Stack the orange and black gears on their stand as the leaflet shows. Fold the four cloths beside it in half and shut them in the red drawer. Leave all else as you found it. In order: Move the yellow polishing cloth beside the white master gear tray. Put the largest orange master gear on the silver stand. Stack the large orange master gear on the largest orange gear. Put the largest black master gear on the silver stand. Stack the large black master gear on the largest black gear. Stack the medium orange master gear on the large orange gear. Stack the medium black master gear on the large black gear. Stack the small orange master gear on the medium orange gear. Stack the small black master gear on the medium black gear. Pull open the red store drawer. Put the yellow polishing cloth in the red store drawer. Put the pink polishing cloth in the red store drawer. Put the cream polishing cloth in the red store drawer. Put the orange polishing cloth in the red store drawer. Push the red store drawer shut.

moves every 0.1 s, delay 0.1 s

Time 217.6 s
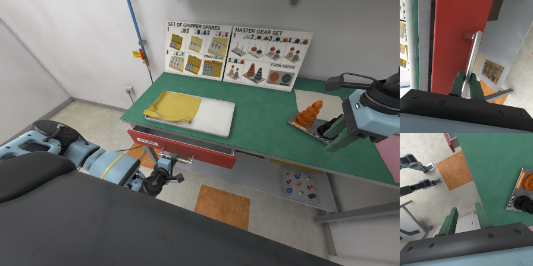C552 R587575302500600500545500589040e630539241 L471646330526546585487589456016e396577302 E517552

L495500485
L495500484
L495500485
L495499485
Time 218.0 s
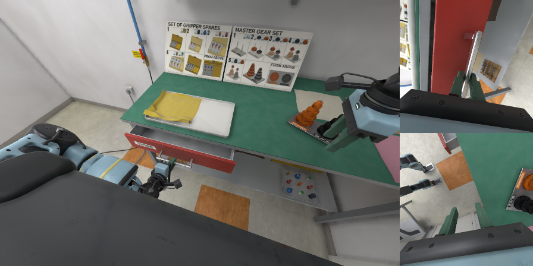C552 R587575302500600500545500589040e630539241 L470646325526546585487589456016e394578300 E517552

L495499485
L495499484
L495499484
L495499485
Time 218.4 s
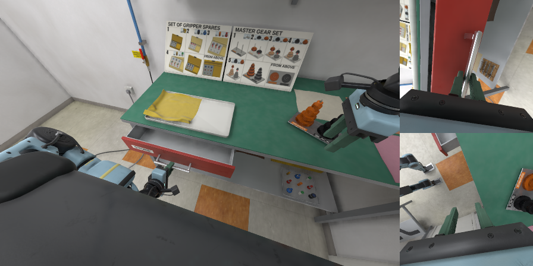C552 R587575302500600500545500589040e630539241 L468646319526546585487589456016e393580298 E517552

L495499485500500500500
L495499485
L495498485
L495498486
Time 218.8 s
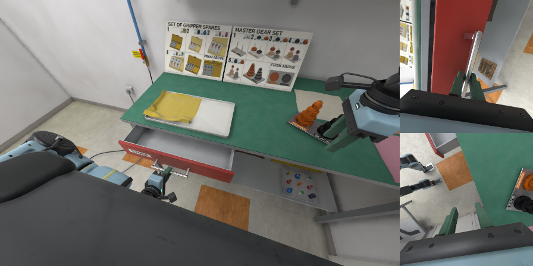C552 R587575302500600500545500589040e630539241 L466646313526546585487589456016e392582296 E517552

L495498485
L495498485
L495498485
L495498485
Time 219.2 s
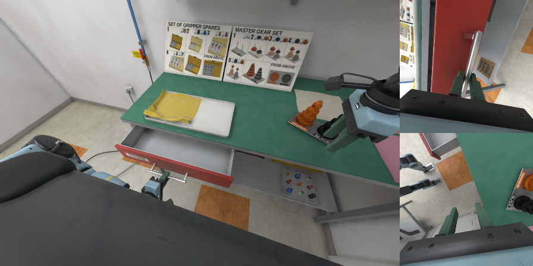C552 R587575302500600500545500589040e630539241 L465646308526546585487589456016e391584294 E517552

L495498485
L495498485
L495498485
L495498485500499500500
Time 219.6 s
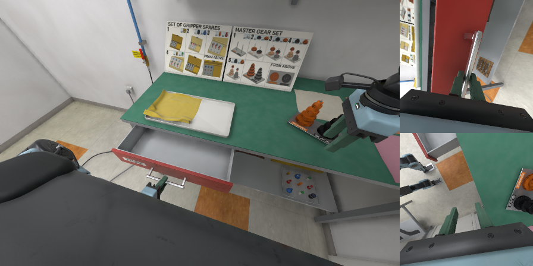C552 R587575302500600500545500589040e630539241 L463646302526546585487589456016e390586292 E517552

L495498485
L495498485
L496498486
L496498488
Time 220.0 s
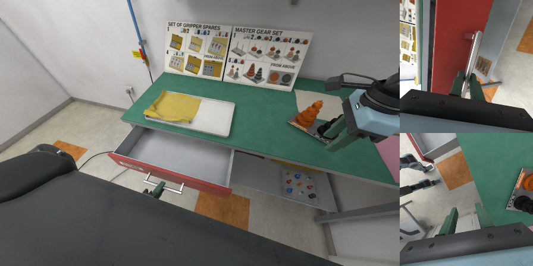C552 R587575302500600500545500589040e630539241 L461646296526545585487589457016e390588290 E517552

L497498490
L497498492
L498498495
hold
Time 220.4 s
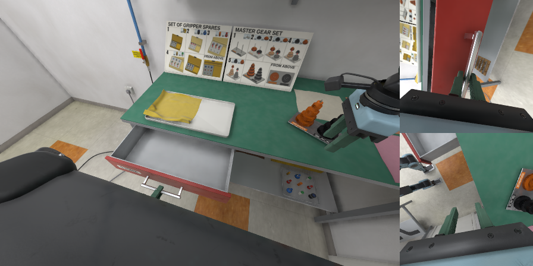C552 R587575302500600500545500589040e630539241 L460646293526545585487589457016e390590288 E517552

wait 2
L499498497
L499498497501499500500
L498498495
L498498494
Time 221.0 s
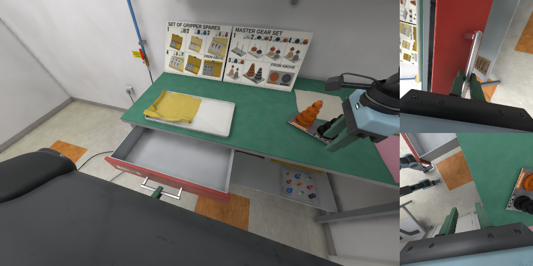C552 R587575302500600500545500589040e630539241 L460646292526545586487589457016e390590287 E517552

L498499493
L498499493
L498499493
L498499493
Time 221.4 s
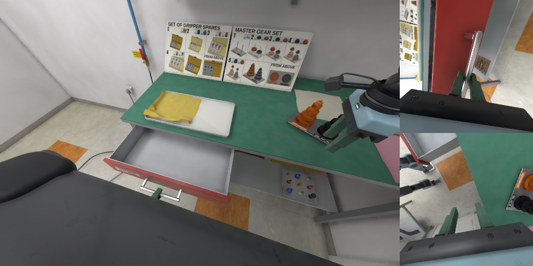C552 R587575302500600500545500589040e630539241 L459646290525544586487590458016e390591287 E517552

L498499492
L498499492
L498499492
L498499493
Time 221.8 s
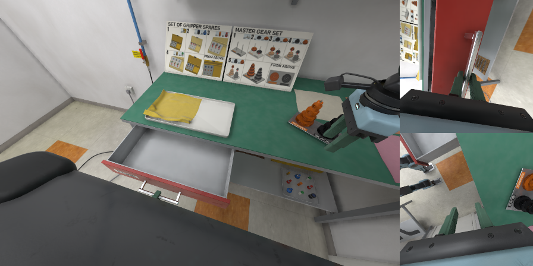C552 R587575302500600500545500589040e630539241 L459646288525544586487590458016e390592285 E517552

L498499493
L498499493
L498499492
L498499492
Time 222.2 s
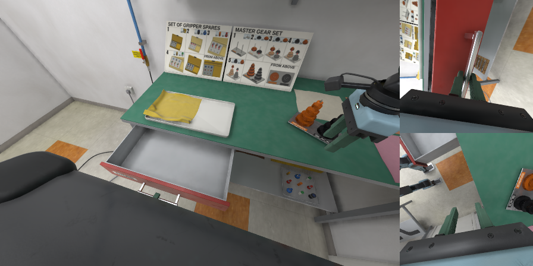C552 R587575302500600500545500589040e630539241 L458646285525544586487590458016e389593284 E517552

L498499492
L498499493
L498499493
L498499493
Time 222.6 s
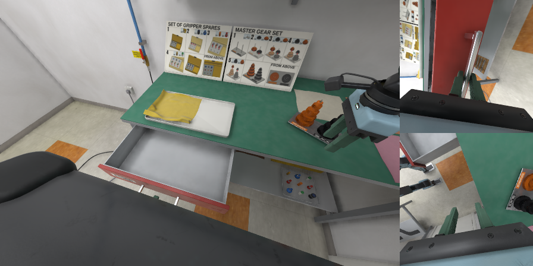C552 R587575302500600500545500589040e630539241 L457646283525544586487590458016e389594283 E517552

L498499492
L498500492
L498500492
L498500493
